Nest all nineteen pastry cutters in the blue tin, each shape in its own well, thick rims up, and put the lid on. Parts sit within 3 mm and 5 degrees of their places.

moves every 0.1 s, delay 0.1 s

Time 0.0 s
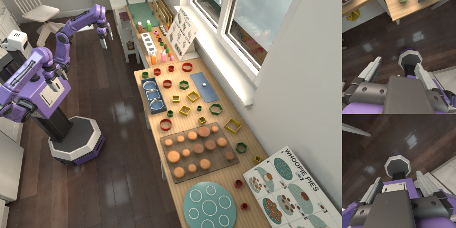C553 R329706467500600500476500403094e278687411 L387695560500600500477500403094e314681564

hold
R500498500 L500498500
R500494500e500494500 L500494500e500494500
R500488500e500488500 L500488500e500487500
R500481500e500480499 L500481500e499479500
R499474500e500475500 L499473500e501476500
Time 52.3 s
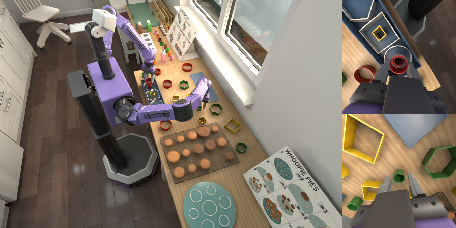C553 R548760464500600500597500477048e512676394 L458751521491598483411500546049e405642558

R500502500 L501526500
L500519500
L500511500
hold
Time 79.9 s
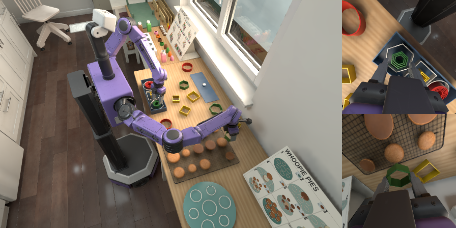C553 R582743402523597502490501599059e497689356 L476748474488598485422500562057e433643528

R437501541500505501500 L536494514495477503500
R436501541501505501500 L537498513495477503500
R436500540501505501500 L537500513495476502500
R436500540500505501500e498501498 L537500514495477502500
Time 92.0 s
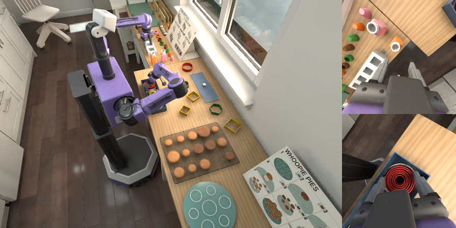C553 R456758522456587523546500589078e507681435 L454725596500600500433500426057e371679583

hold
R500500500500500500510 L509502490499500500529e506498501
R500500500500500500507 L518504479498501499500e512496502
L531507464498501498500
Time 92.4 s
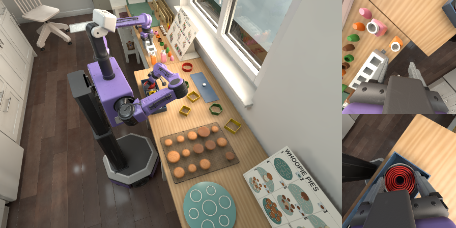C553 R456758522456587523546500589088e507681435 L455725595500600500433500426080e373678583

R501498500 L539509453497502496500
R500487500 L545510446497503496500
R502475498 L547510443496503495500
R512465489499500498500 L547510443496503495500
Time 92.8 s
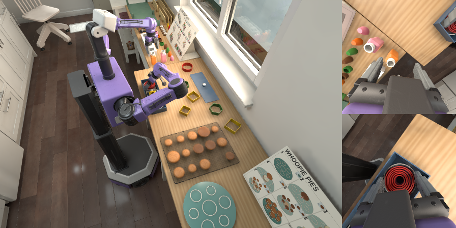C553 R456756522456587523546500589085e507679434 L467728581503600497431500428086e383671582

R524464477498501496500e505479470 L547511443495503495500
R538474464497501495500 L547511443495503495500
R547486456497502494491 L548511442495503495500
R553496451496502494500 L548510442496502495500
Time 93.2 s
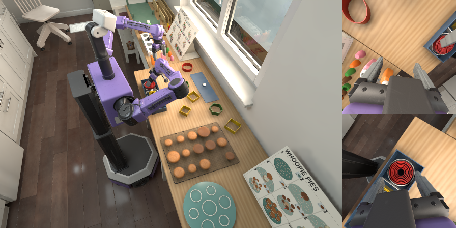C553 R464745515460589522547500588085e509673423 L482732562508599492429500430086e398665579

R555500449496502493500 L548510443496502495500
R555501449495501493500e505497449 L547510443495502495500e550497483
R555501449495501493500e503499450 L547510443495503495500e550502481
R555502449495501493500e500501452 L547510443495503495500e549505479
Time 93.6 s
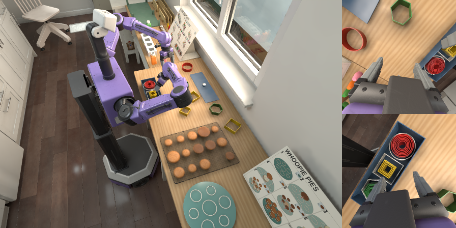C553 R482745498467592519549499587076e511671405 L498735543512599487427500432086e415663573

R555502449495502493500e497501453 L548510443495503495500e549506475
R555502449495502493500e495503455 L548510443495502495500e548508473
R555501449495502493500e494504457 L547510443495502495500e547511470
R555502448495502493500e493505459 L547510443496502495500e546514467
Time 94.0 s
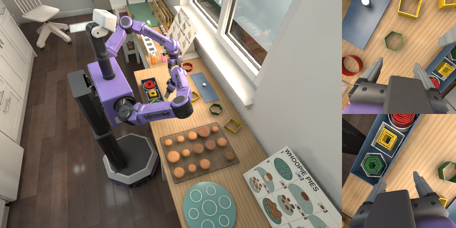C553 R500745482474595516551500586076e510672390 L513739525515597482425499434086e431666564

R554503449495502493500e492507463 L547511443496503495500
R551511452495501493500 L547511444496503496500
R545520458496501494500 L547512445495503496500
R532527471 L544519448495502496500
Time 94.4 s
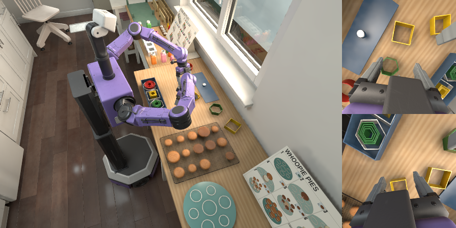C553 R517747465482598511552500585076e508675379 L528743506518596477423500437086e445672551

R517528484498501497500 L538526455496502496500
R506520494 L526531469
R501510499499500499500 L514528484
L505519495
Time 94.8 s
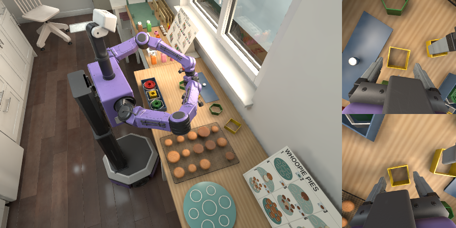C553 R523755460485598510553500585076e508678377 L540751492520594473421499439086e454681540

hold
L500503501
hold
hold
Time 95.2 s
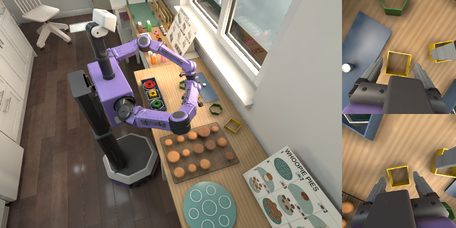C553 R523755460485598509553500585076e508678377 L540755491521594472421500439086e455682540

hold
R499509500
R499517499
R499517499
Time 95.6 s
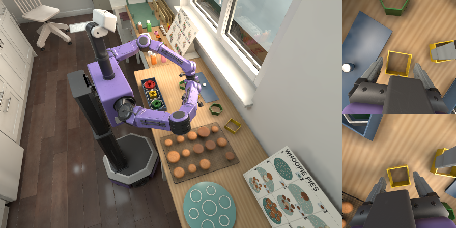C553 R523757460485598509553500585076e508679378 L540755491521594473421500439086e454682540

R500509500
hold
hold
R500499500500500500470
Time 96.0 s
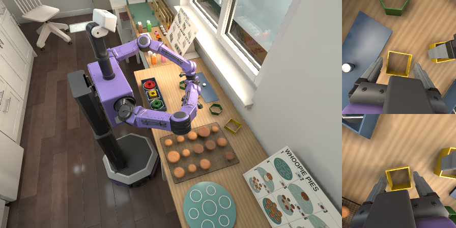C553 R523760460485598509553500585076e509679378 L540755492521594473421500439086e454682540

hold
hold
hold
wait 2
R500487500
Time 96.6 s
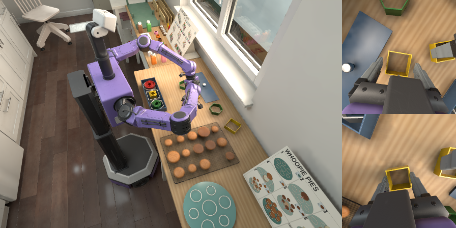C553 R523760460485598509553500585059e509679378 L540755492521594472421500438086e454682540

R498473501e496493496
R489459507500503500500
R477455515500507500500
R461464526500513500500
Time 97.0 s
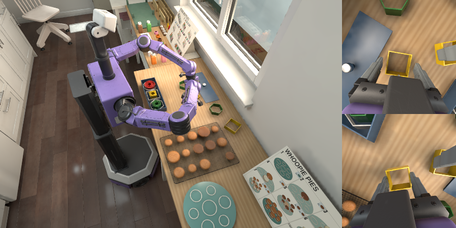C553 R520749461485598510555500583059e507675377 L540755491521594473421500439086e454682540

R449478533500517500500
R441492538500520501500e499476529
R439498539500521501500e499476535
R438500540500522501500e498475541
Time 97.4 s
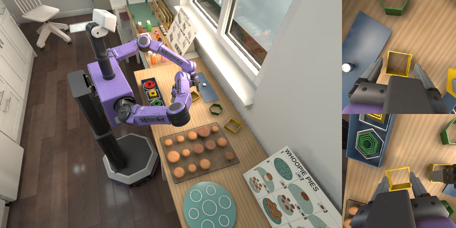C553 R503744473488598512571500570059e506666385 L540755492521594473421500438086e454682540

R438500539501522500500e494472547
R438500540501521500500
R438500540501521500500
R439500539501520501500
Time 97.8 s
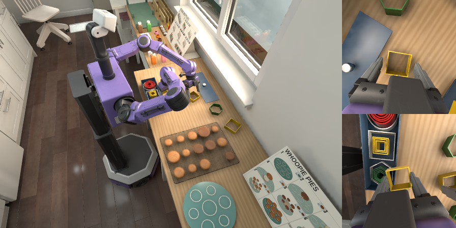C553 R483744486492599515586500550059e503656402 L540755491521594473421500439086e455682540

R442501537501520501500e474474556
R454506529501516501500
R468510520501511501500
R484510511
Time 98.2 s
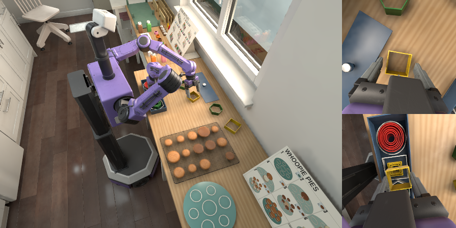C553 R466745496494599516595500532059e495649419 L540755492521594472421500439086e455682540

hold
hold
R500500500500500500500
hold
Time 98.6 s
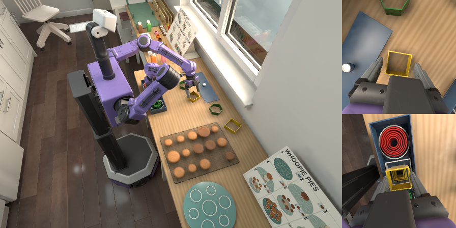C553 R465747497494598517595500531059e495649421 L540755491521594473421500439086e454682540

hold
R500509500 L500509500
R500518500 L500516500
R499527500 L499516500e501511503
